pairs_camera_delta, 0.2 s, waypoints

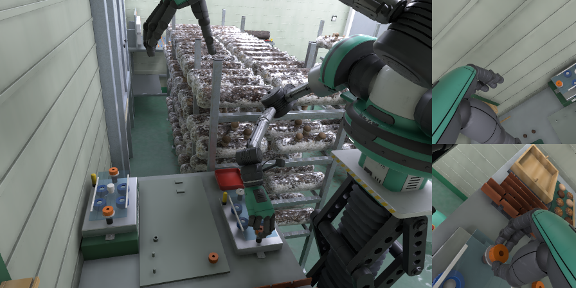R 135 255 872, -6 87 49, 33 48 -81, 19, tips 14 29 124, 24 64 125, 6 62 125, -10 40 61, -21 40 55. L -65 -184 559, -6 87 48, 97 -6 22, 96, tips 15 12 123, 21 -106 124, 4 -106 125, -13 -107 122, -28 -104 102. Base. Camera 720, 6 -87 -48

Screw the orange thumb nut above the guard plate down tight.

R: position x=+1 y=-1 z=-1 rotation rx=-2.2 ry=+24.0 rz=+13.3 grip=-15 thumb thumb_x=+3 thumb_y=+13 thumb_z=-4 index index_x=-1 index_y=-7 index_z=-2 middle middle_x=+0 middle_y=-6 middle_z=-2 ring ring_x=+0 ring_y=+0 ring_z=-2 little little_x=+0 little_y=+0 little_z=-2 | L: position x=+0 y=+0 z=+0 | base forward=+0 left=+0 turn_left=+0.0
